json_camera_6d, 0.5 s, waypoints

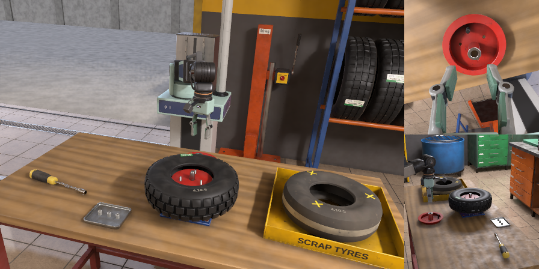R -5 -5 1156, -5 92 38, -87 -23 44, 44. Base. Camera 586, 5 -92 -39
{"arm": {"position": [-0.005, -0.005, 1.156], "rotation": [-0.492, 0.311, -0.813, -0.869, -0.232, 0.437], "gripper": 0.044}, "base": [0.000, 0.000, 0.000]}

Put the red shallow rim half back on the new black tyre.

{"arm": {"position": [-0.013, 0.094, 1.206], "rotation": [-0.547, 0.300, -0.782, -0.835, -0.258, 0.485], "gripper": 0.044}, "base": [0.000, 0.000, 0.000]}
